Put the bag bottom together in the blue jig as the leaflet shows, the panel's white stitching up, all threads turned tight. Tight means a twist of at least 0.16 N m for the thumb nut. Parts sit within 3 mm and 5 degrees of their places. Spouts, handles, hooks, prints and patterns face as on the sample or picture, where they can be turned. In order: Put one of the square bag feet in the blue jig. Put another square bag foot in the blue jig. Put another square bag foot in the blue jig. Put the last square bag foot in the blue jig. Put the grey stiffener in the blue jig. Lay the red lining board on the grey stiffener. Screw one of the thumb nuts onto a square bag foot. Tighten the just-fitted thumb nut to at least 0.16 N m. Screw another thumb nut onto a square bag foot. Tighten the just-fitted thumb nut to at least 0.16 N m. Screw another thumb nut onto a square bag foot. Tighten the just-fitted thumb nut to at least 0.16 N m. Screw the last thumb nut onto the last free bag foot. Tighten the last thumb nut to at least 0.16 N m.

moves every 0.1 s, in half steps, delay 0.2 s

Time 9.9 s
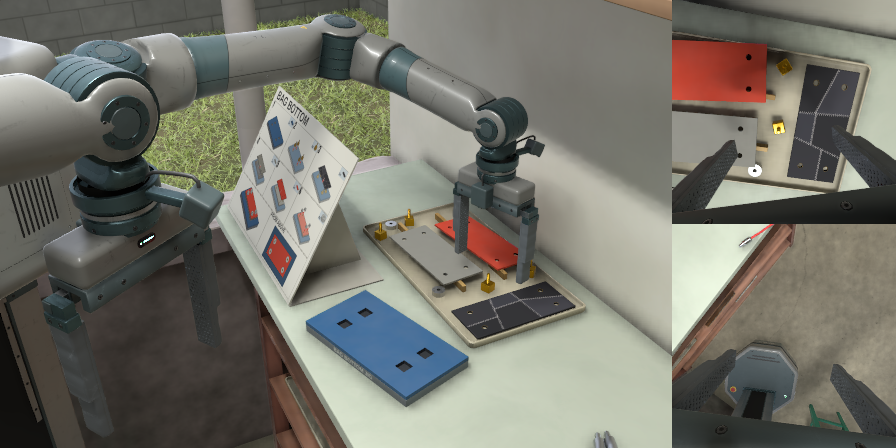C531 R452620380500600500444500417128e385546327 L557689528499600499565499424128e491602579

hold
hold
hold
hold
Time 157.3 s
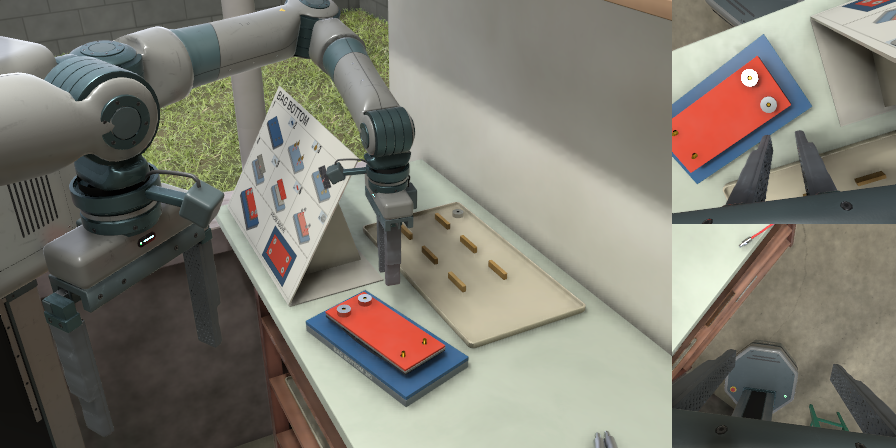C531 R452620380500600500444500417128e386546327 L514685518500600499470500595032e480595592

L599496602503372499500
L591496608503372499500
L580496615501372498500
L572498621501374498500
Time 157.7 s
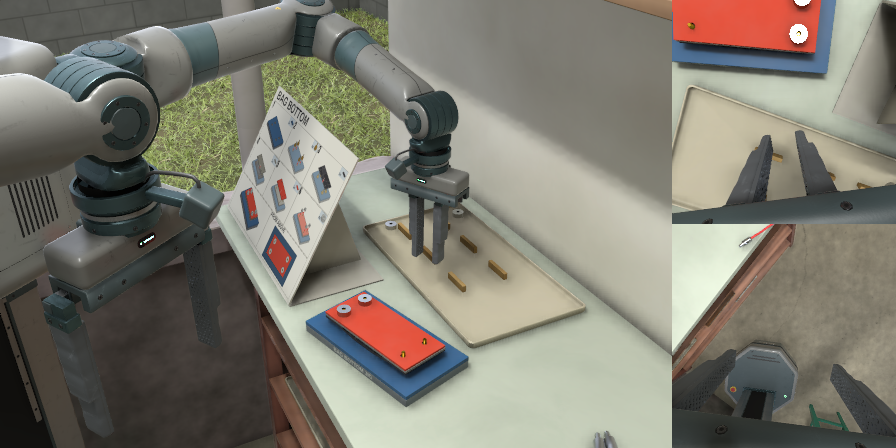C531 R452620380500600500444500417128e385546327 L531685533499600499416499554032e477595594

L560498630501376498500
L552498635503378499500
L542496640503380499500
L533498642502384501500
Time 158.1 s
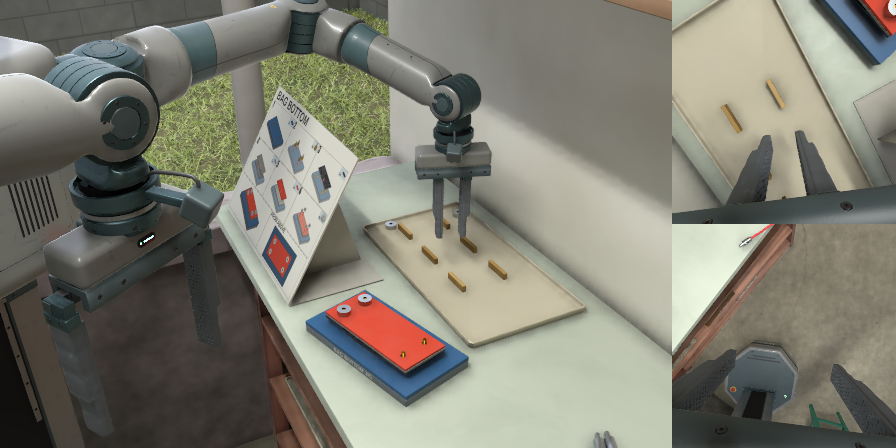C531 R452620380500600500444500417128e385546327 L543685553500600499401499488032e474594597

L526498644500386500500
L522498644500388500500
L519508641503386499500
L517520632503384499500
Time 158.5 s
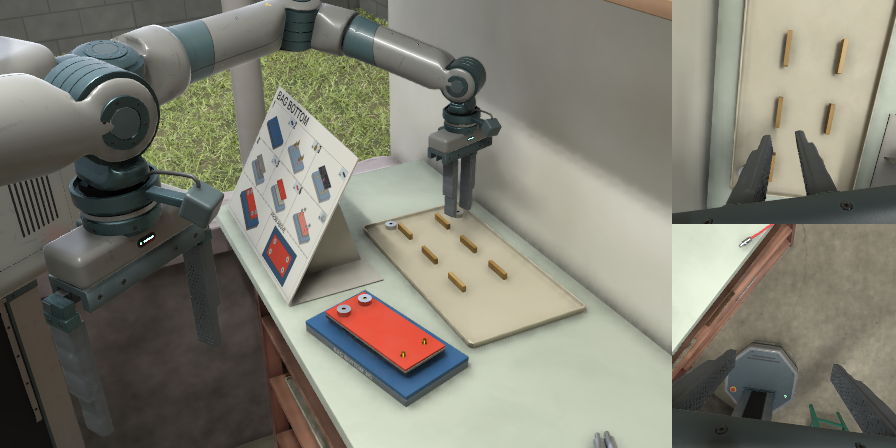C531 R452620380500600500444500417128e385546326 L549686575499600499428499430032e471593599

L512540609503386499500
L511552582502392501500
L505552548502414501500
L503542524503438499500
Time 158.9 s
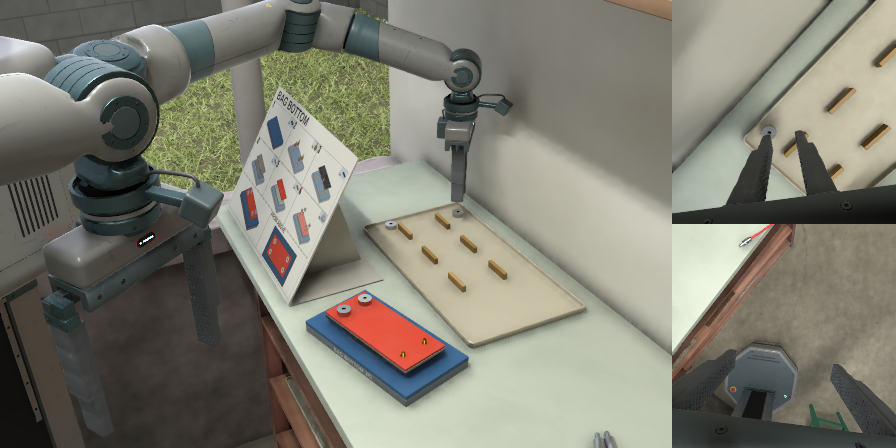C531 R452620380500600500444500417128e385546326 L552690595500600499483499401032e471594599

L499524510501464498500
L497510503501484498500
hold
hold
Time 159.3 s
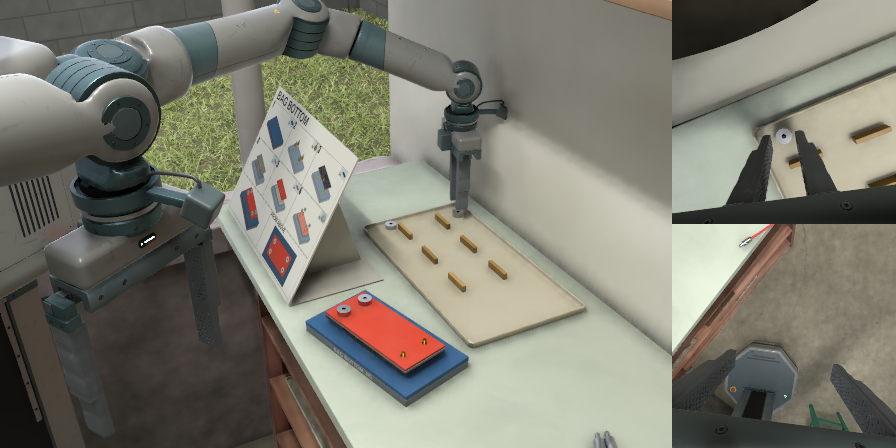C531 R452620380500600500444500417128e385546326 L553696600500600500517500402032e474596597

hold
L499504497
L499512497502500501500
L497522497
L497528497
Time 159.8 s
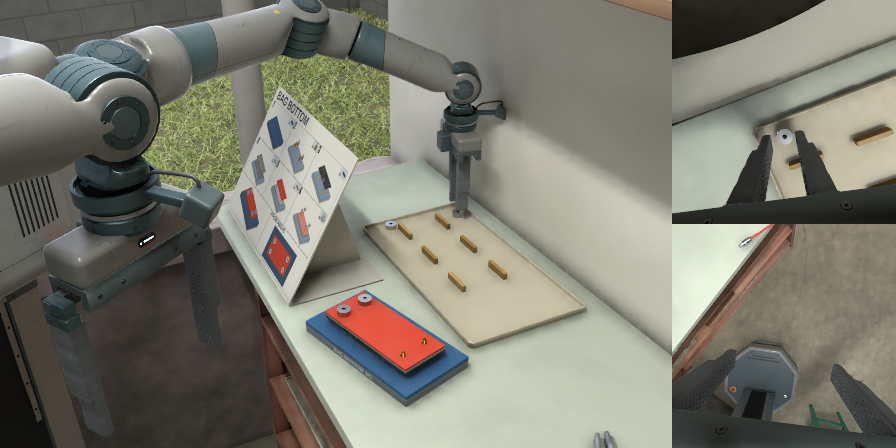C531 R452620380500600500444500417128e385546326 L553697600500600500518500402032e474596597

L496528499
L498524499
L498514499
hold
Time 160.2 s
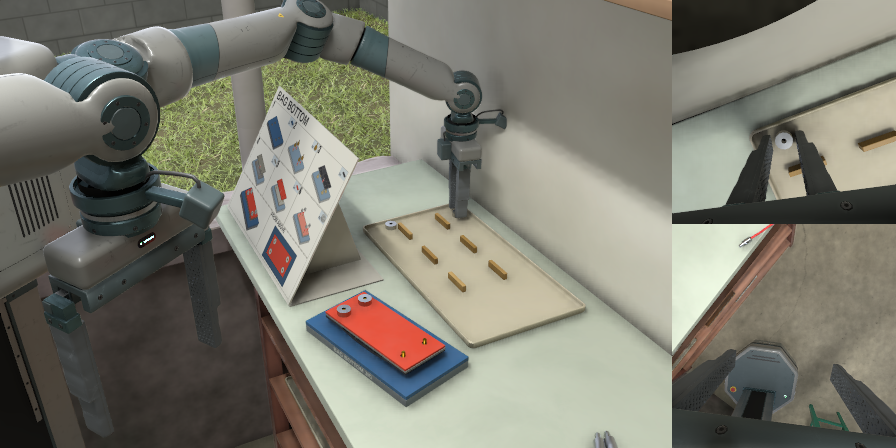C531 R452620380500600500444500417128e385546326 L553702600499600500518501402032e476597596

hold
hold
L496496499500500500468
hold
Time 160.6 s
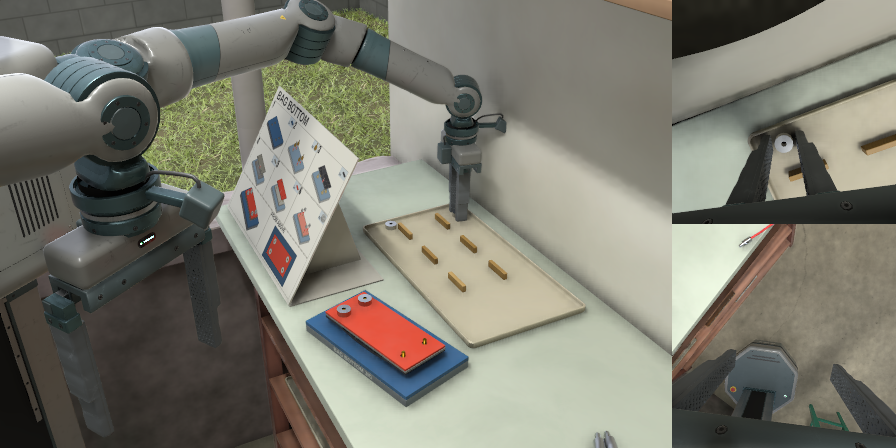C531 R452620380500600500444500417128e385546326 L553703600500600500518500402032e476598595

L498496499
hold
L498494499
L498484499
L496470499
L495448496501494498500
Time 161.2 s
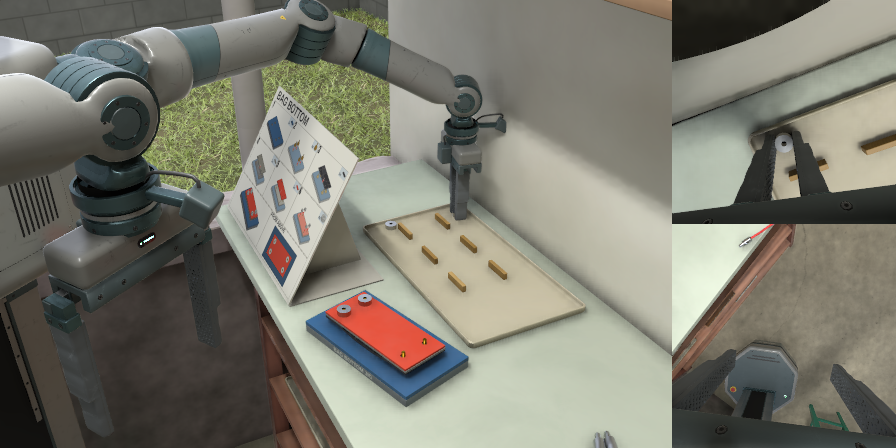C531 R452620380500600500444500417128e385546326 L553703600499600500518501402022e476598595

L494430487501486498500
L486414460500474500500
L476410431498464499500
L466430398498462499500
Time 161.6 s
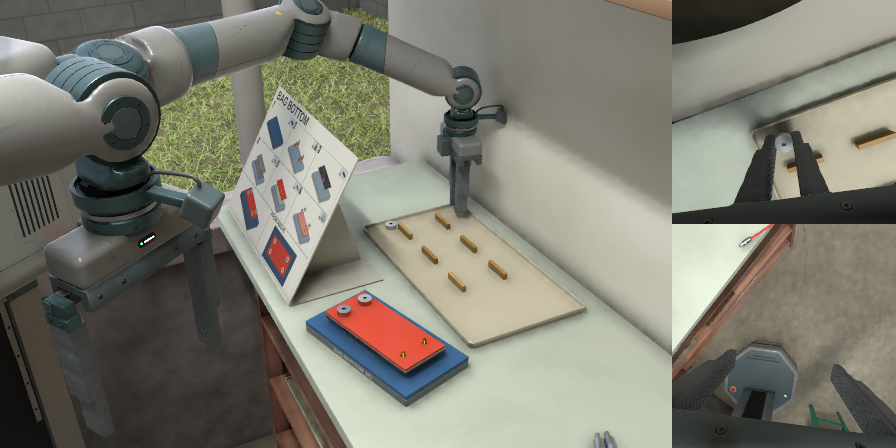C531 R452620380500600500444500417128e385546326 L552697599500600501521501402022e474596597

L459454377500462500500
L456476365499464502500
L454488358499464502500
L454496358497466501500
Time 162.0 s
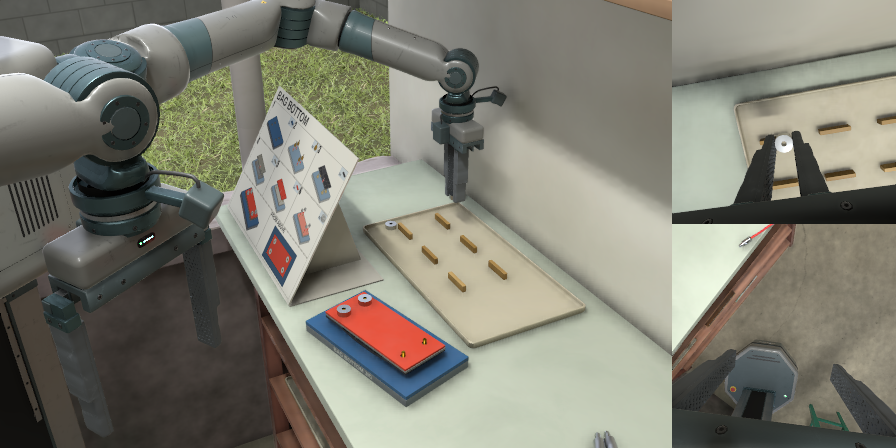C531 R452620380500600500444500417128e385546326 L548686586501600501539500408022e468592601

L453498356498466499500
L453498356498466499500
L453498356498466499500
L453496356497466501500
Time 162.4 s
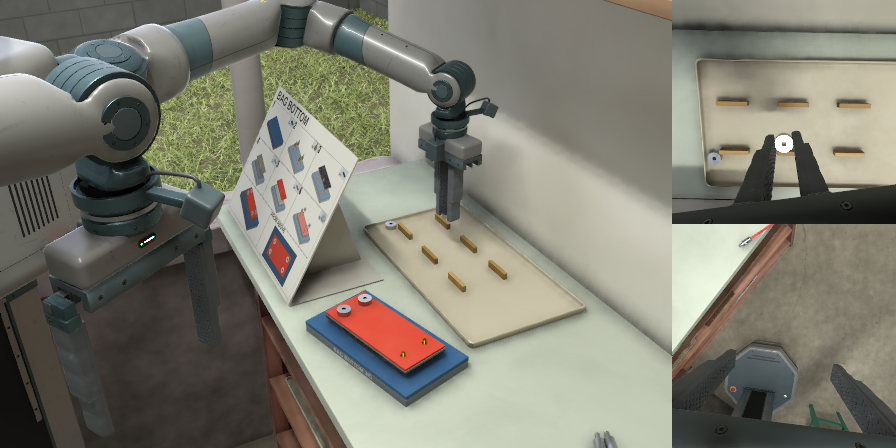C531 R452620380500600500444500417128e385546327 L542685564500600501556501417022e469592601

L453498356497466501500
L453496356497466501500
L454498358500466500500e559520450
L454498358500466500500e564520441
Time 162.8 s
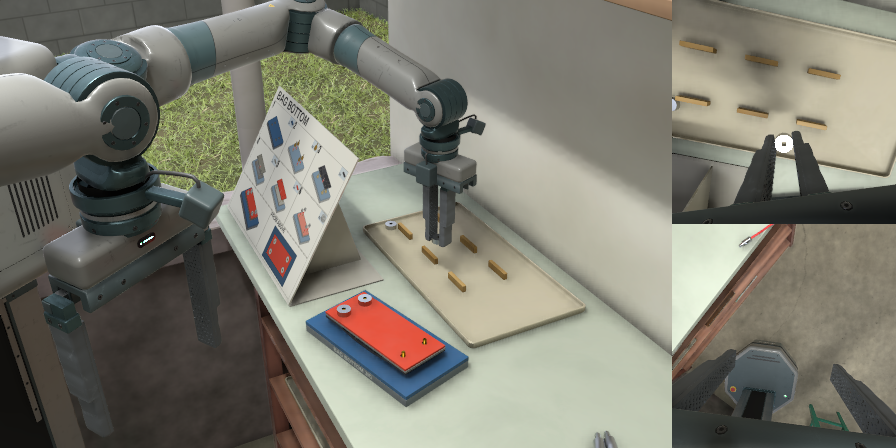C531 R452620380500600500444500417128e385546327 L535685541500600500570500429022e474594597

L454496358500466500500e569518430
L453496356498464499500
L455496357498466499500
L452498358498466499500
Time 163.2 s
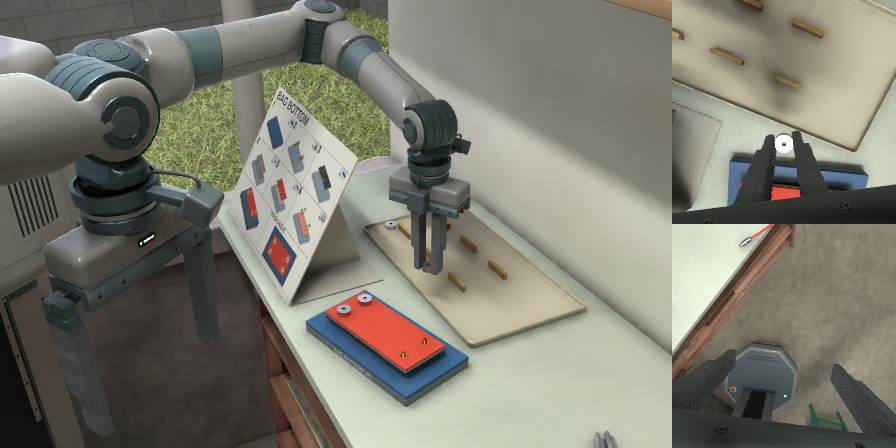C531 R452620380500600500444500417128e385546327 L528685519500600501582500443022e484597588

L454500358500470500500
L456504365500470500500
L461510377500472500500
L468516407498474499500
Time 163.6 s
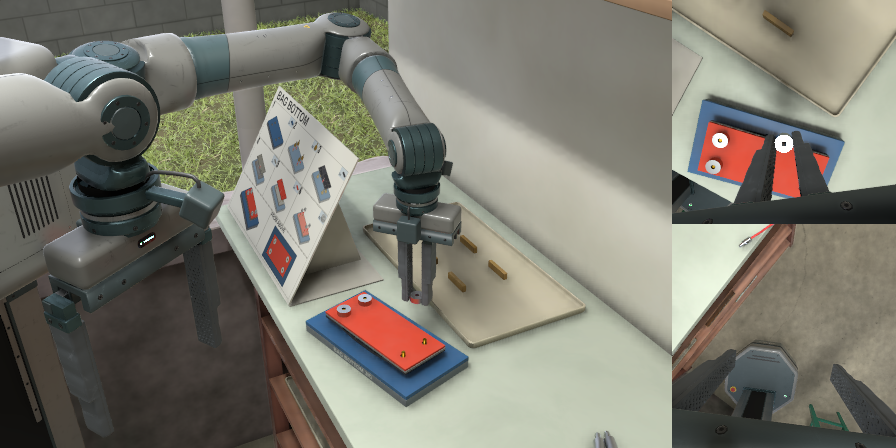C531 R452620380500600500444500417128e385546327 L521685496500600500591500459022e495601575

L478520440498476499500
L487514470
hold
hold
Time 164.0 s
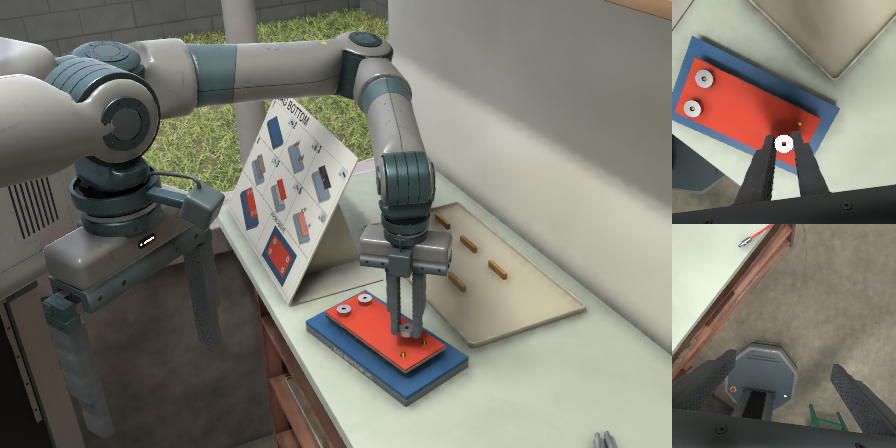C531 R452620380500600500444500417128e385546327 L516688479501600500596500473022e502606562

hold
hold
L496502492500498500500
L494504485500496500500
L494508481500494500500
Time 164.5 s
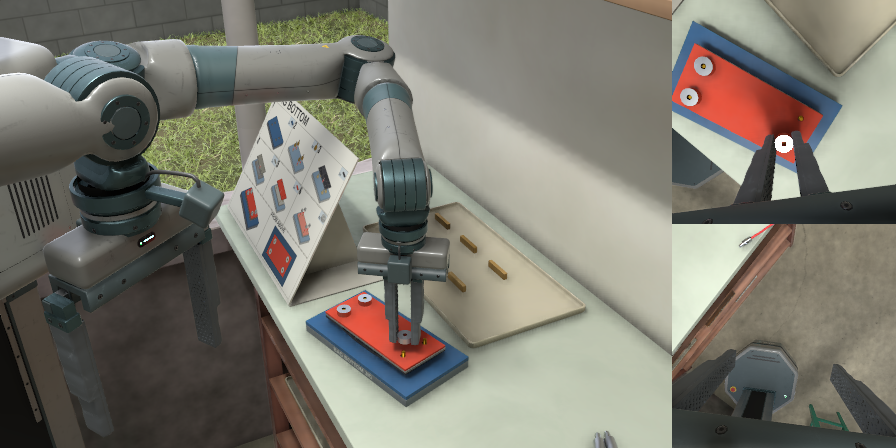C531 R452620380500600500444500417128e385546327 L516689478501600500597499477022e503607561

L494510481500494500500
L494512485
L497512491e506500487
L497512497
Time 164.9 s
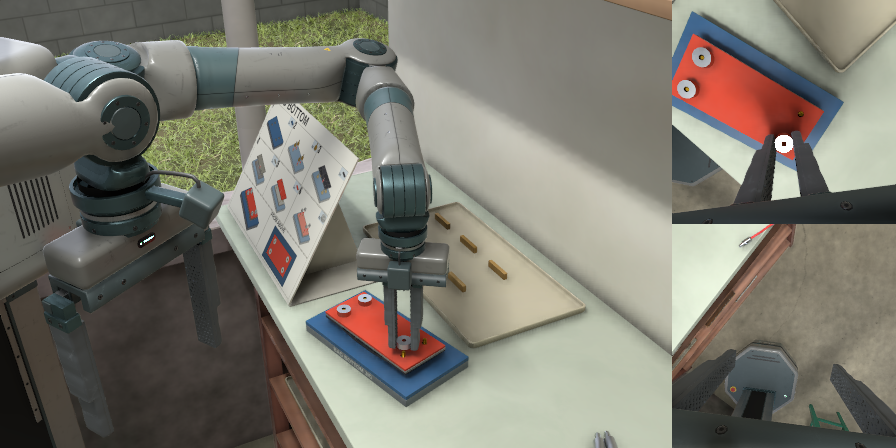C531 R452620380500600500444500417128e385546327 L515690476500600500598500479022e503608559

L498510499500500500500
hold
hold
hold
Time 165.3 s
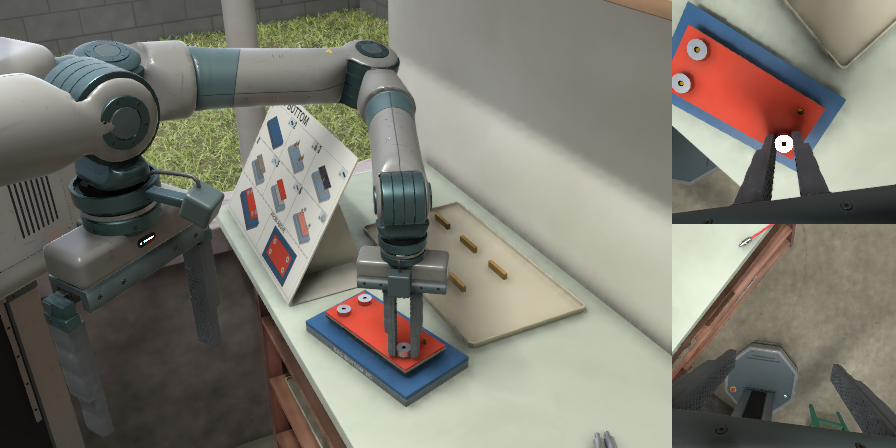C531 R452620380500600500444500417128e385546327 L515692475500600500598500480022e504608557

L498500499500546500500
L498500499500592500500
L498500499500632500500
L498500499500646500500e504492493
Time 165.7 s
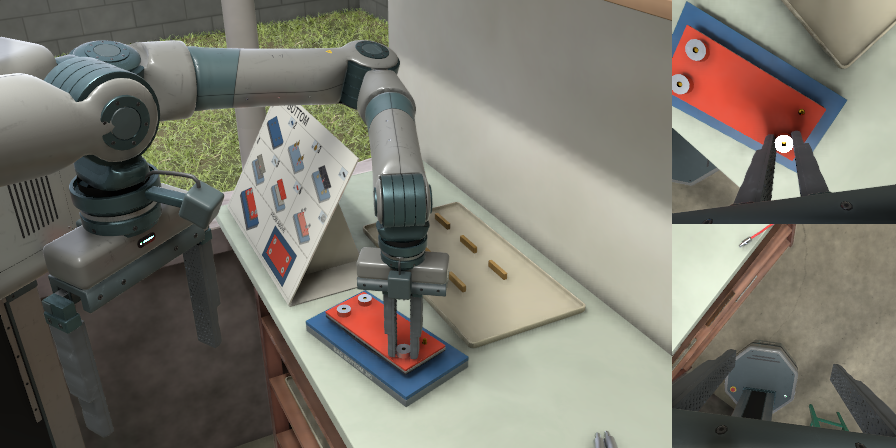C531 R452620380500600500444500417128e386546327 L515693475500600500597500476022e504608557

L498500499500652500500
L498500499500652500500
L496500499500652500500e505492491
L498500499500652500500
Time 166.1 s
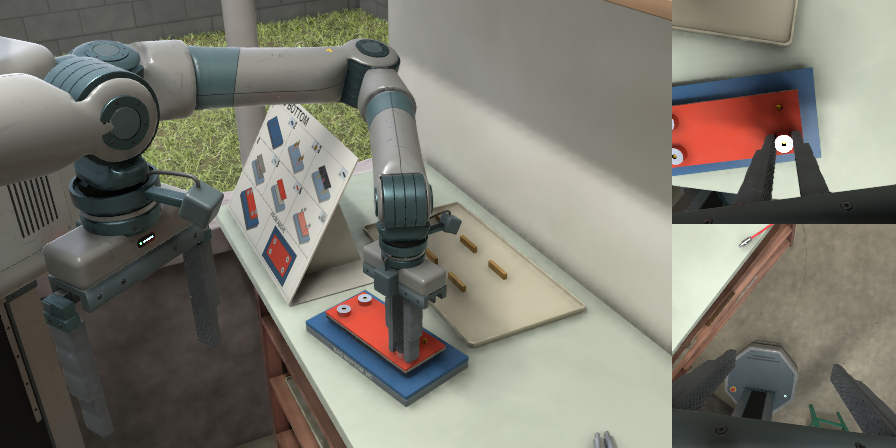C531 R452620380500600500444500417128e386546327 L515693475500600500556500417022e504607557

L498500499500654500500
L497500501498654499500e503486497
L497500501498654499500
L497500501498652499500
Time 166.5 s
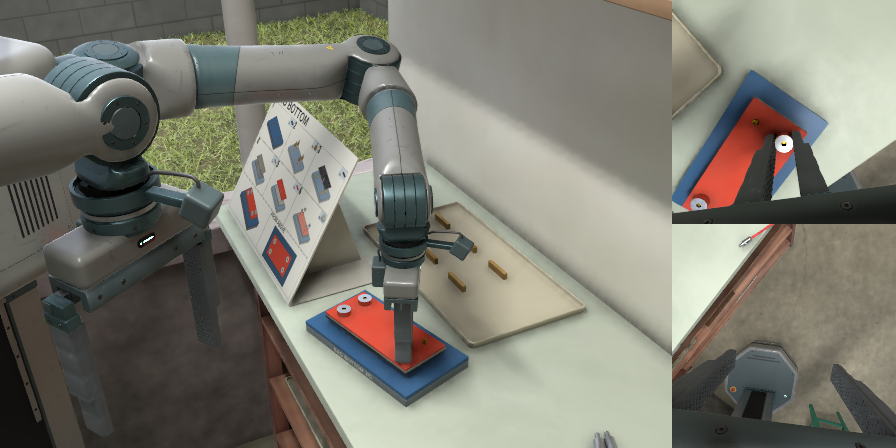C531 R452620380500600500444500417128e386546327 L515693475500600500476500403022e505606556

L498500499500652500500
L498500499500652500500
L496500499500652500500e506490489
L496500499500652500500
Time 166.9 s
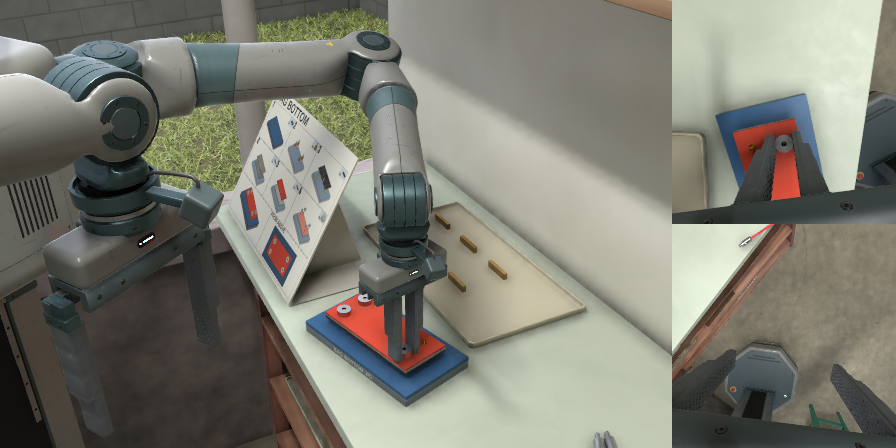C531 R452620380500600500444500417128e386546327 L515693475500600500412500452022e505604556

L496500499501654498500
L498500499500654500500
L498500499500654500500e504490495
L498500499500652500500
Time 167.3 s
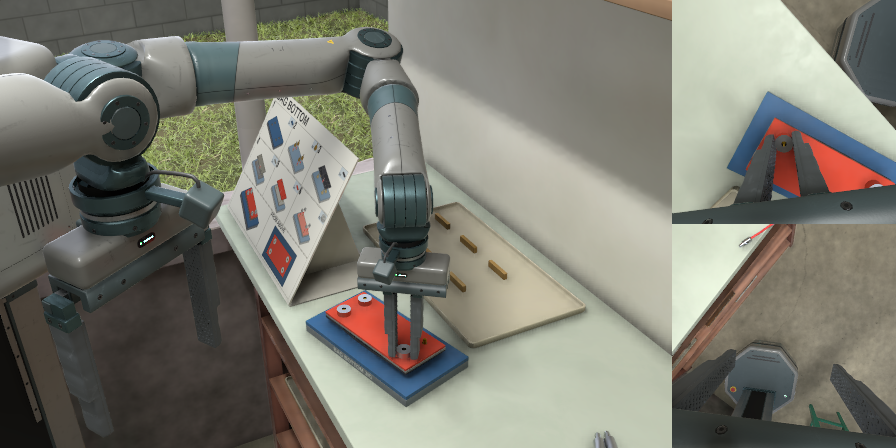C531 R452620380500600500444500417128e386546327 L515693475500600500406500533022e506602556

L498500499498652499500
L498500499500652500500
L498500499500652500500e504490495
L498500499500654500500
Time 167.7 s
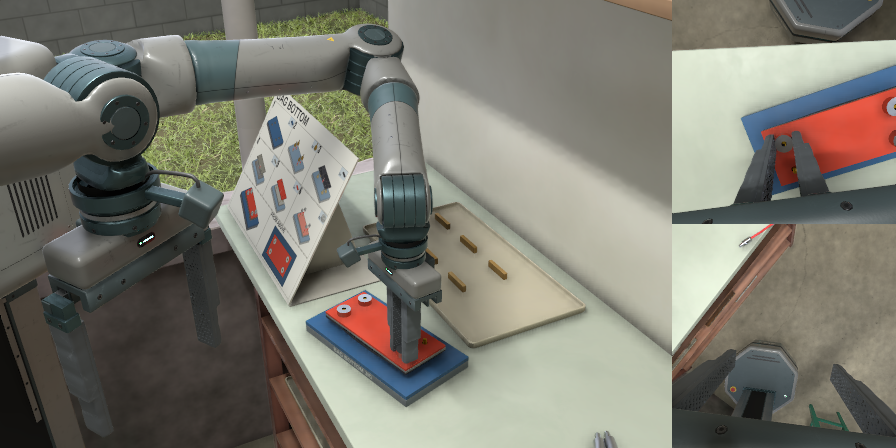C531 R452620380500600500444500417128e386546327 L515693475500600500461500592022e506601555

L496500499500654500500
L498500499500654500500
L498500499500652500500e504488493
L498500499500644500500
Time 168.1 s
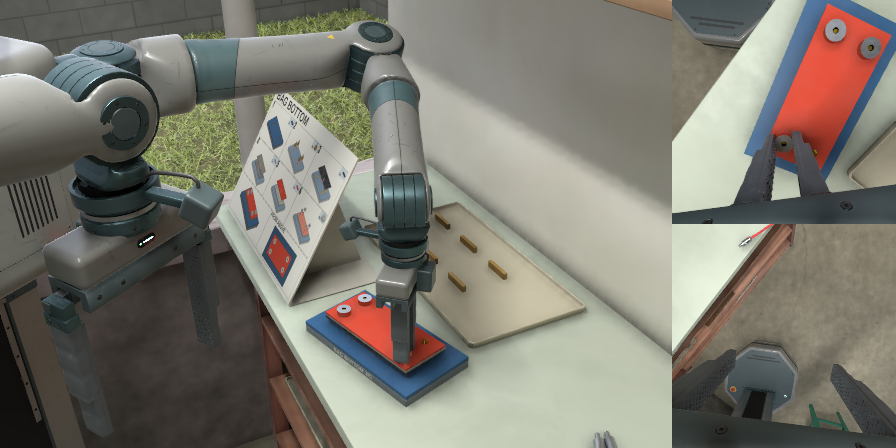C531 R452620380500600500444500417128e386546327 L515693475500600500542500591022e506599555

L498500499500606500500
L498500499500562500500
hold
hold
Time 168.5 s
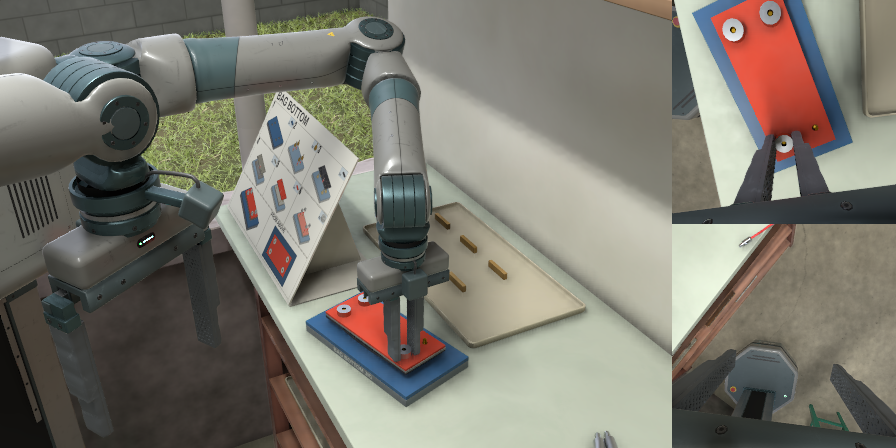C531 R452620380500600500444500417128e386546327 L515693475500600500594500535022e507598554

hold
hold
L498500499500454500510
L498500499500406500507
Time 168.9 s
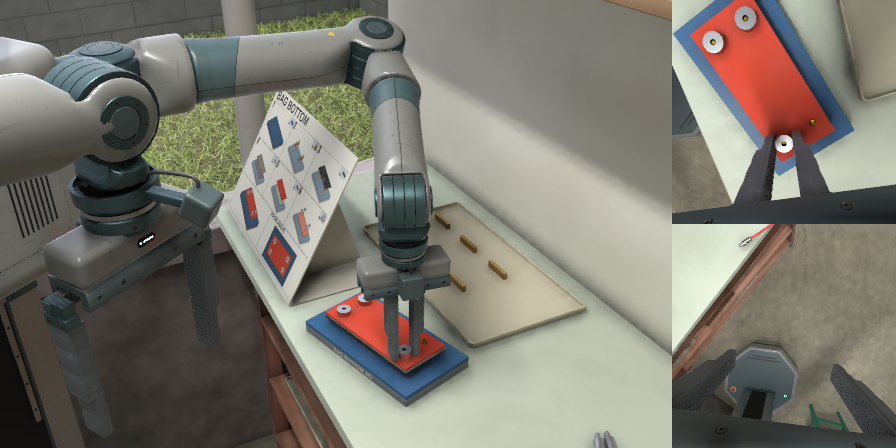C531 R452620380500600500444500417128e386546327 L515693475500600500597500524022e507597554

L498498499500368500500e500506500
L498498499500352500500
L498498499501348498500
L498496499501348498500
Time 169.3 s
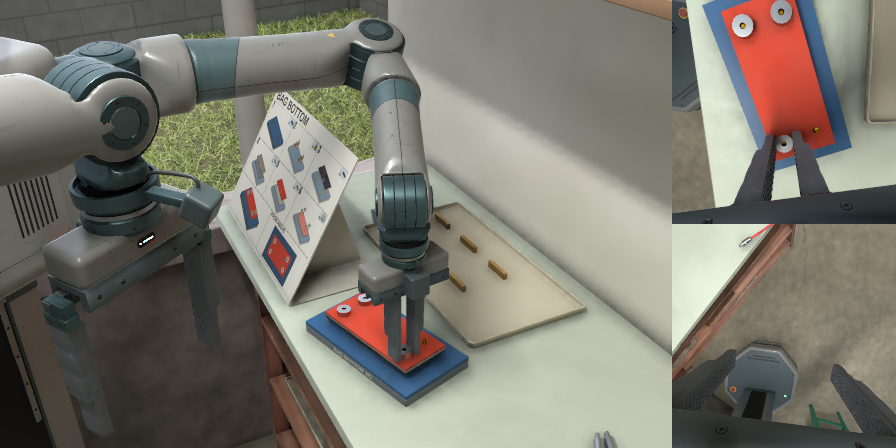C531 R452620380500600500444500417128e386546327 L515693475499600500582500557022e506598554

L496496499501348498500
L496496499500348500500e500506500
L496498499500348500500
L498498499500348500500
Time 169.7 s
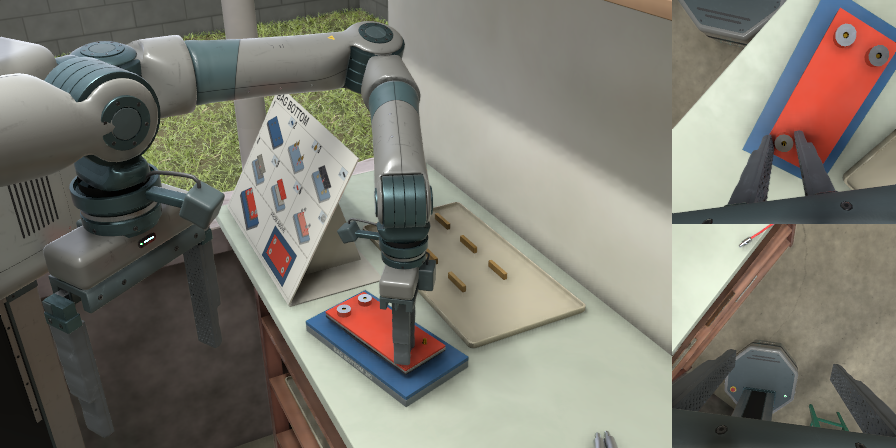C531 R452620380500600500444500417128e385546327 L515693475500600500514500599029e506600555

L498498499500350500500
L498498499500350500500
L497498501500350500500e500506500
L497498501502348501500
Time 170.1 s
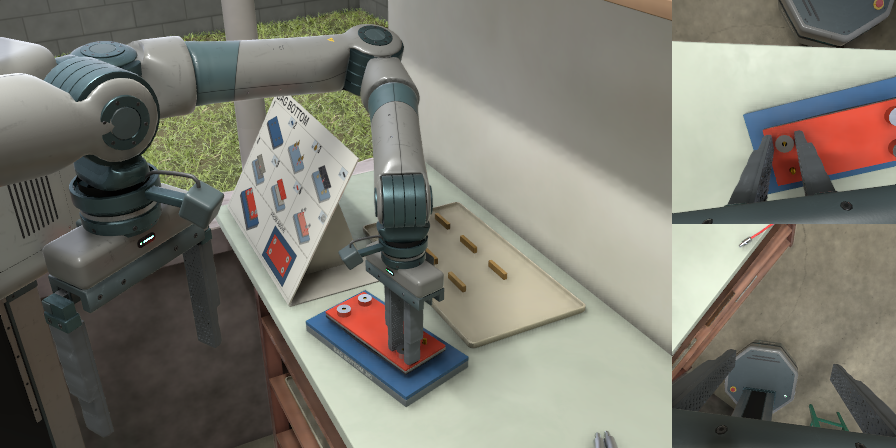C531 R452620380500600500444500417128e385546327 L515693474500600500436500577029e506601555

L497498501502348501500
L496498499502348501500
L496498499500348500500
L498498499500348500500e499510496
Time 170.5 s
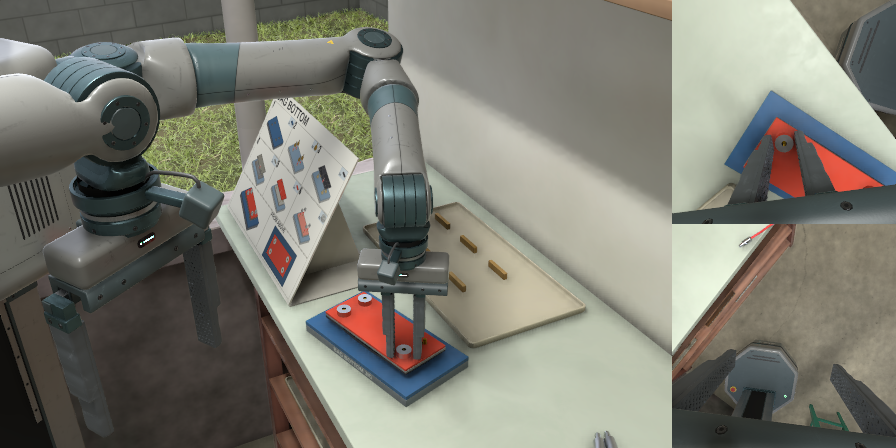C531 R452620380500600500444500417128e385547327 L515693475500600500400500505029e506602556

L498496499500350500500
L498498499500350500500
L496498499500350500500
L498498499500348500500e500506500
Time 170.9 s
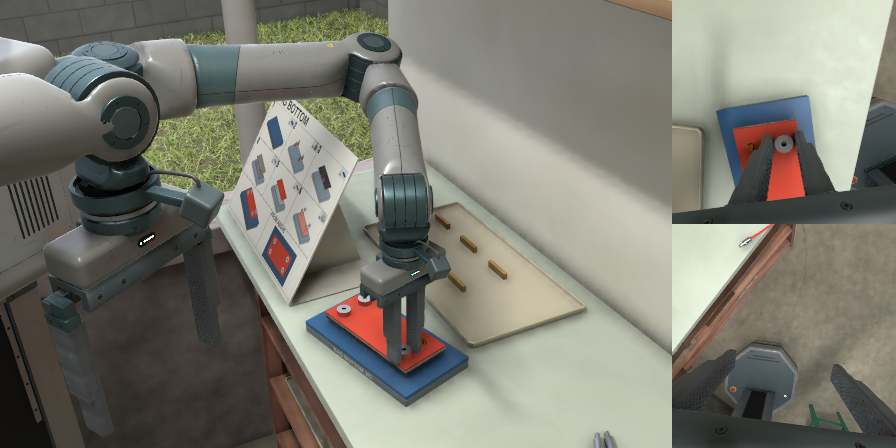C531 R452619380500600500444500417128e385546327 L515693475500600500428500430029e505604556

L497498501500348500500
L498496499500348500500
L496496499500348500500
L498498499500348500500
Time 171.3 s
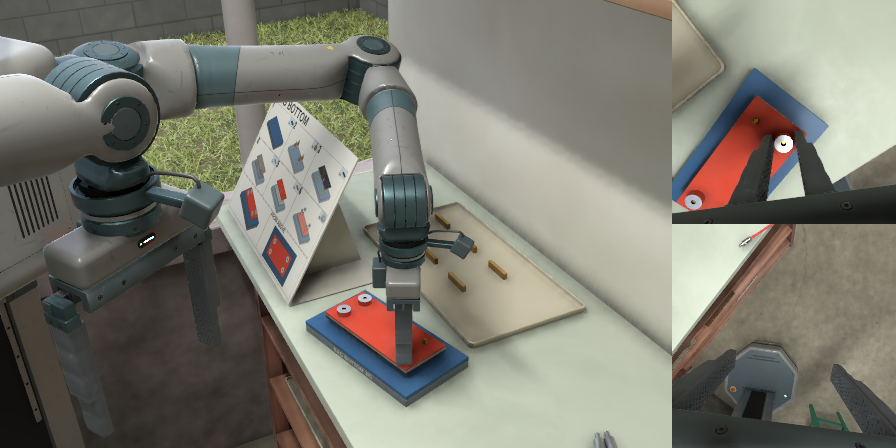C531 R452620380500600500444500417128e386546327 L515693475500600500503500400029e505606557

L497498501502350501500e500512494
L498498499500356500500
L498498499500394500500
L496500499500446500471
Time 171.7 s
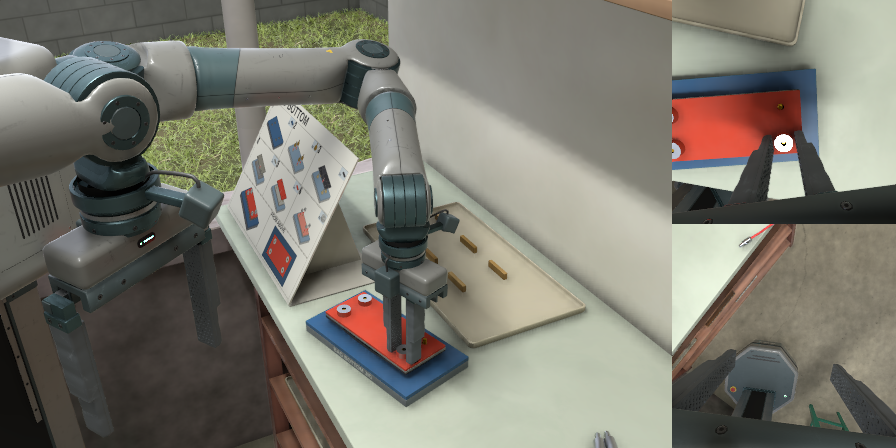C531 R452620380500600500444500417128e385546327 L515693475500600500575500434029e504608557

L497498501500522500500
L497498501500584500500e504492493
L498498499500626500500
L498498499500644500500
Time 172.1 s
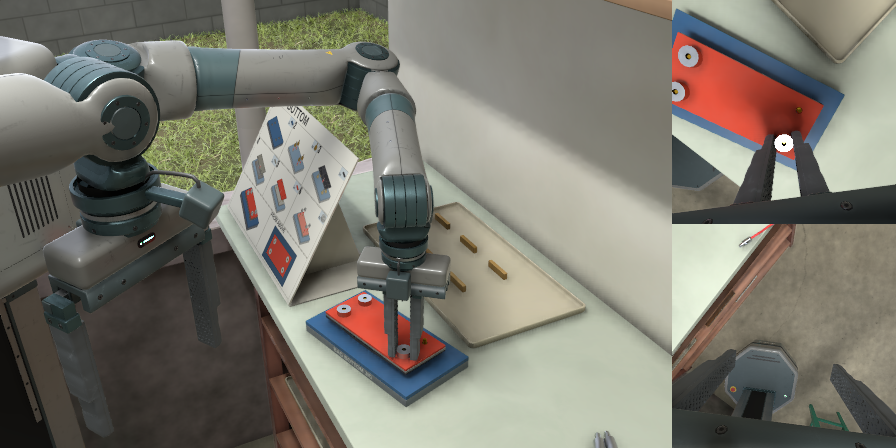C531 R452620380500600500444500417128e386546327 L515693474500600500595500470023e504609557

L498498499500650500500e505490491
L498498499498650499500
L498498499498650499500
L498498499498652499500e504490493
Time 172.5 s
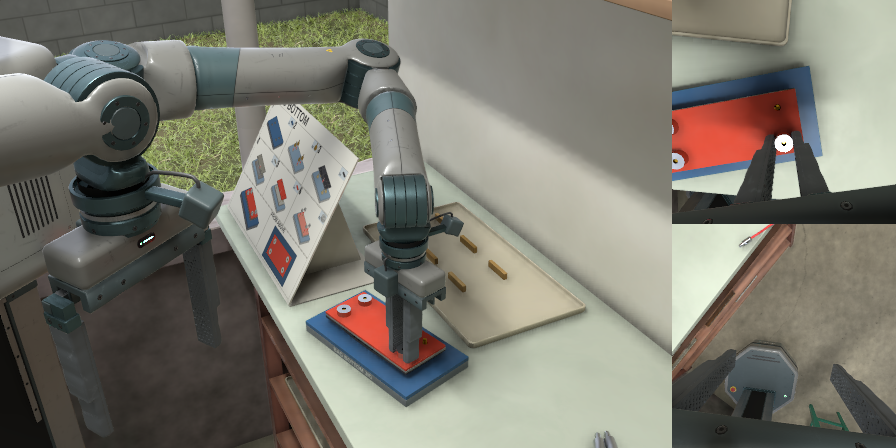C531 R452620380500600500444500417128e386546327 L515693475499600500552501415023e504607557

L499498497499652497500
L499498497499652497500
L499498497499652497500
L499498497500652500500e506490489
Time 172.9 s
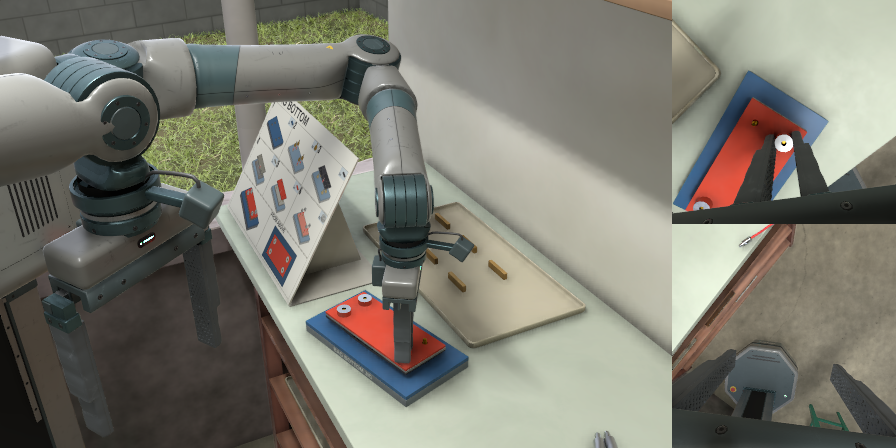C531 R452620380500600500444500417128e386546327 L515693475499600500473500404023e505605556

L499498497500652500500
L499498497500650500500
L497498497498650499500e504488495
L497498497498652499500
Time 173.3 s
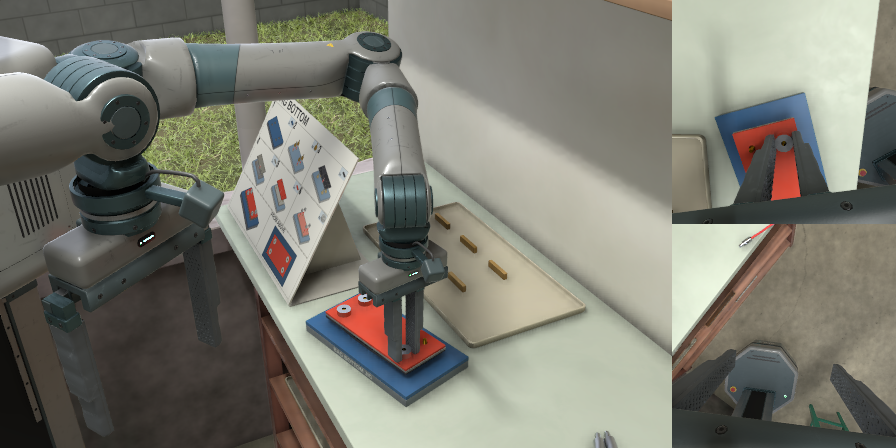C531 R452619380500600500444500417128e386546327 L515693475500600501411500455023e505604556

L497498497498652499500
L497498497498652499500
L497498497498652499500e503488497
L497498497498652499500
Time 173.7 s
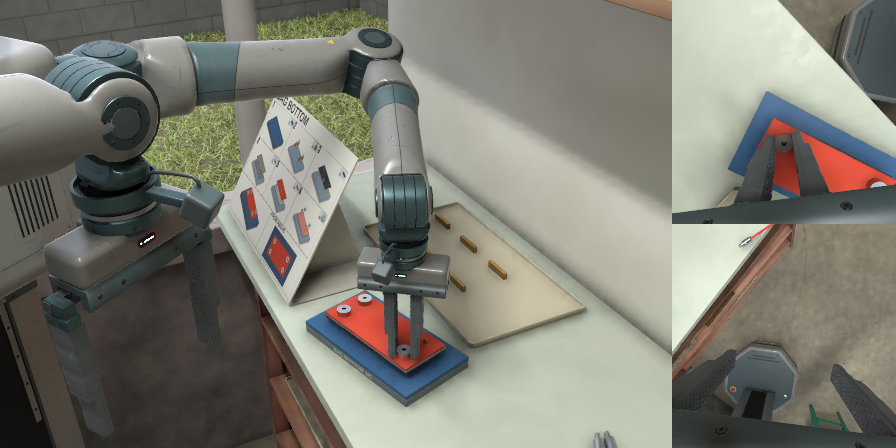C531 R452620380500600500444500417128e386546327 L515693475500600501406500535022e506602555

L497498497498652499500
L497498497500652500500
L496498499500652500500
L496498499500652500500e504488495
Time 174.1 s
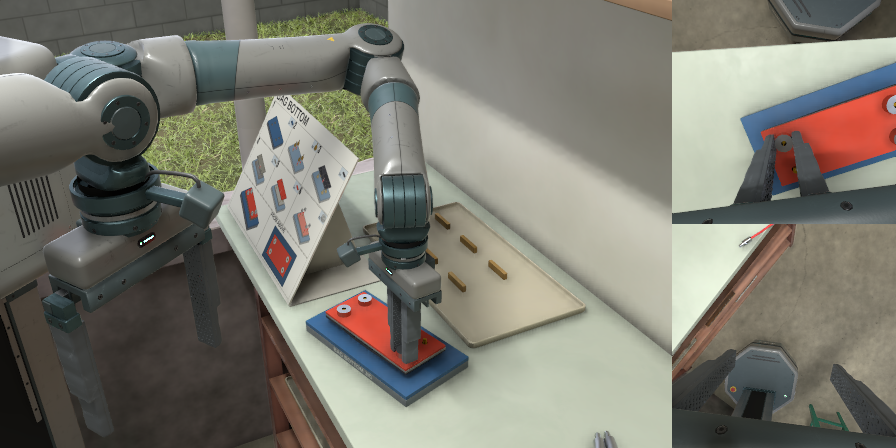C531 R452620380500600500444500417128e385546327 L515693475500600500463500593022e506600555

L496498499498650499500
L496498499499650502500
L496498499500652500500
L496498499500644500500e504488495
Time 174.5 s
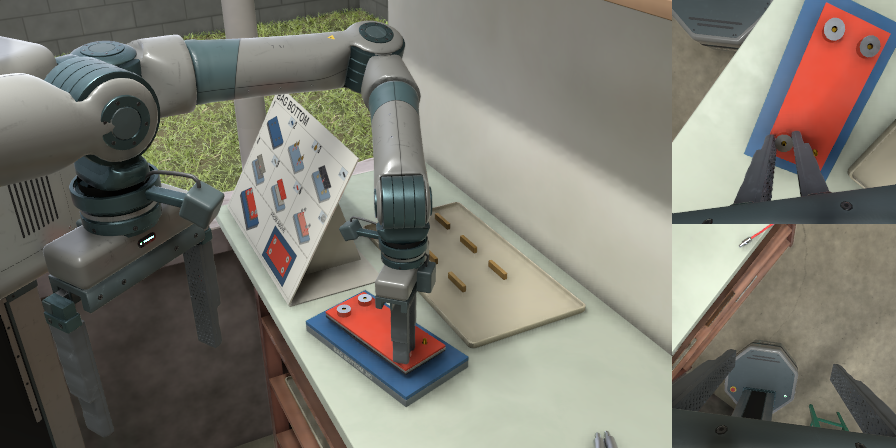C531 R452620380500600500444500417128e385546327 L515693475500600500543500590022e506599555

L496498499498606499500
L498498499499560502500
hold
L498498499500508500500
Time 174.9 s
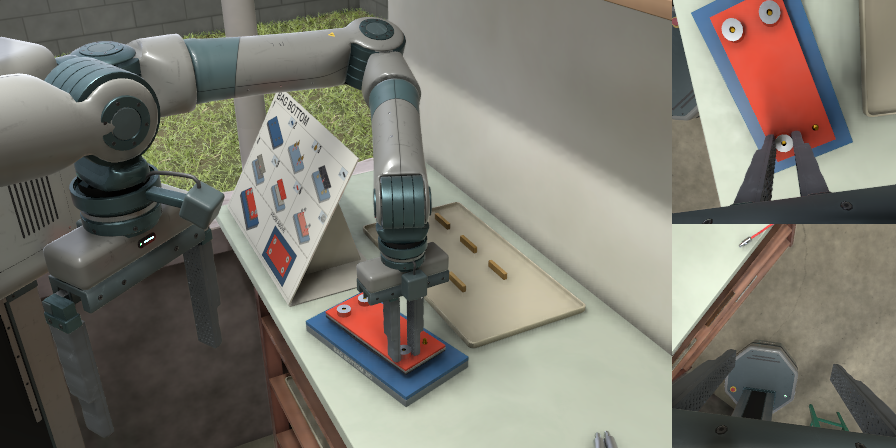C531 R452620380500600500444500417128e385546327 L515693475500600500594500535022e507597554

hold
hold
hold
L498498499500454500510
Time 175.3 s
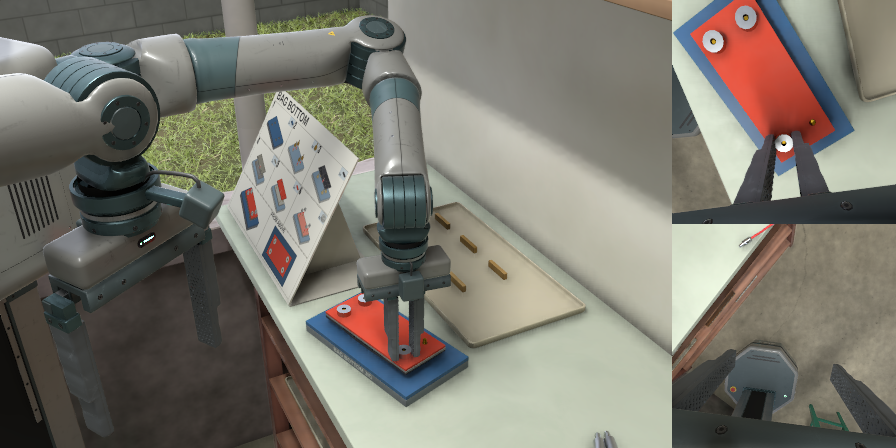C531 R452620380500600500444500417128e385546327 L515693475500600500597500524022e507597554

L498498499500406500507
L498498499500368500500
L496498499500354500500
L496498499500350500500e500506500
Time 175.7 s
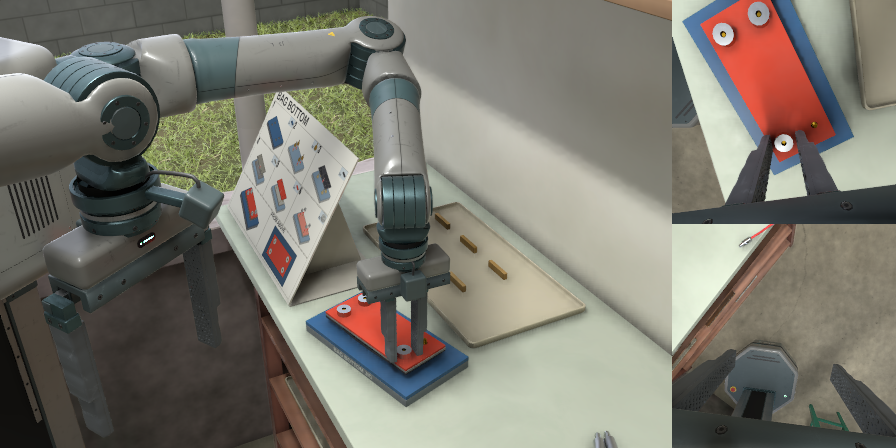C531 R452620380500600500444500417128e385546327 L515693474500600500591500541029e507598554

L498496499500348500500
L498496499500346500500
L497498501500346500500
L497498501502348501500
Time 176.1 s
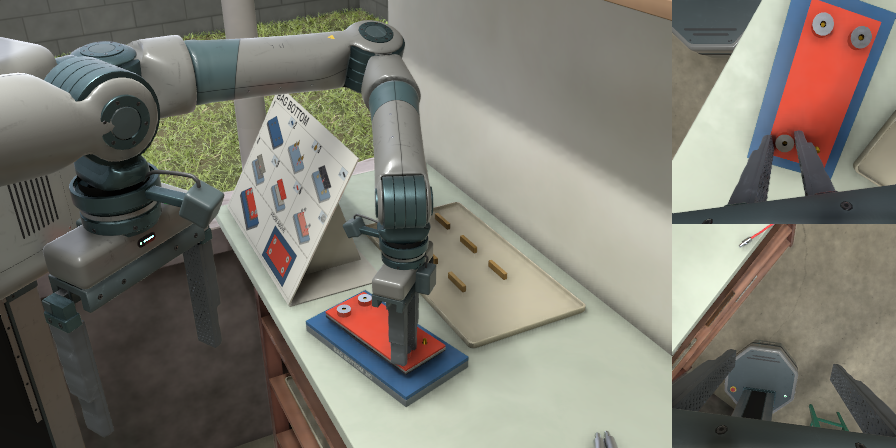C531 R452619380500600500444500417128e385546327 L515693474499600500533500594029e506599555

L498498499503348499500e501510496
L498498499503348499500
L496498499501348498500
L496498499500348500500e500506500
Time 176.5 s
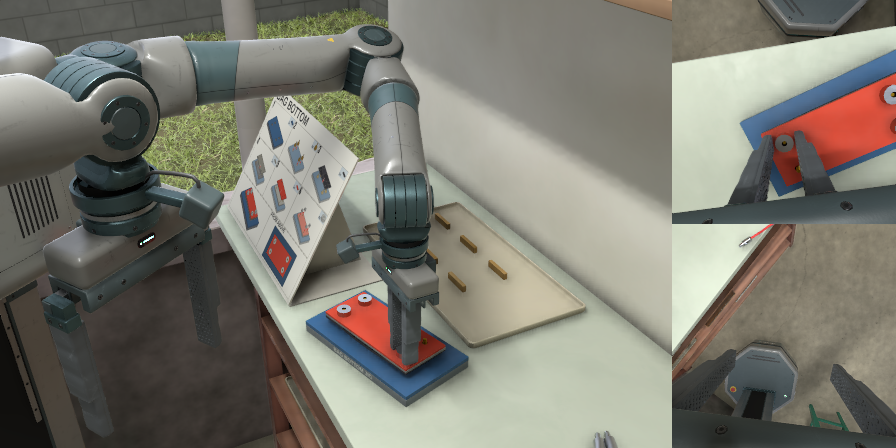C531 R452620380500600500444500417128e385546327 L515693475499600500452500588029e506601555

L496498501500348500500
L498498499500346500500
L498498499500346500500
L498498499500348500500e499512496
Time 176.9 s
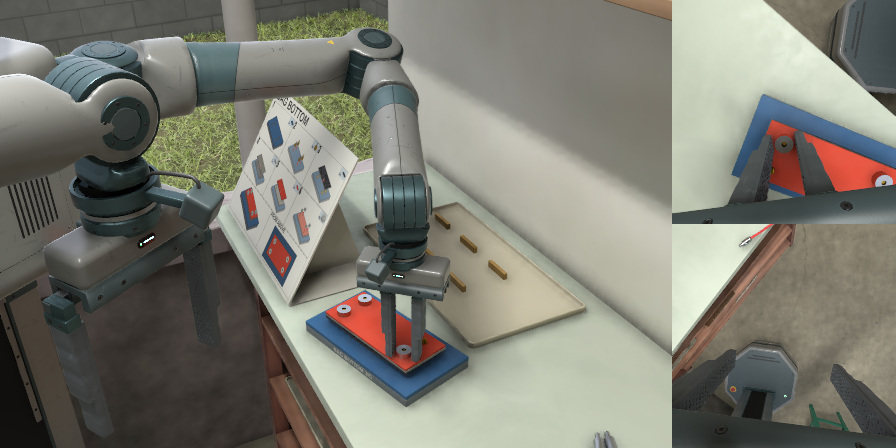C531 R452620380500600500444500417128e385546327 L515693474500600500403500524029e506602556

L498498499500348500500
L497496501500348500500
L497498501500348500500e500506500
L497498501500348500500
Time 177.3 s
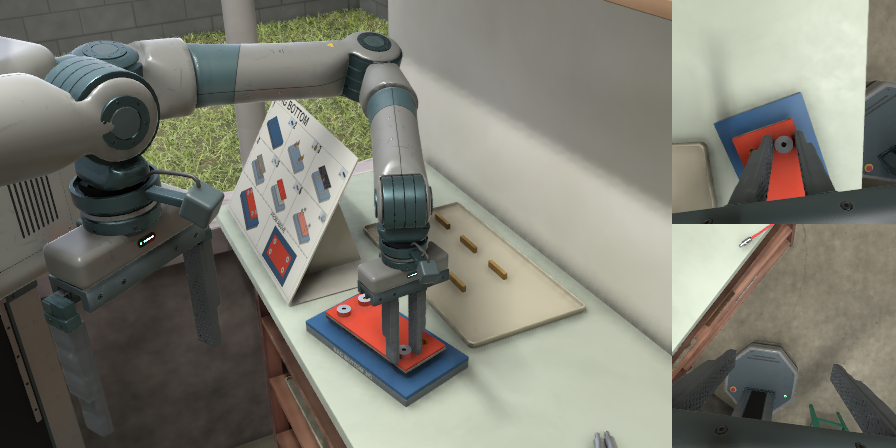C531 R452619380500600500444500417128e386546327 L515693474500600500417500444029e505604556

L498498499500348500500
L496496499500346500500
L496498499500346500500
L496498499500346500500e499512496
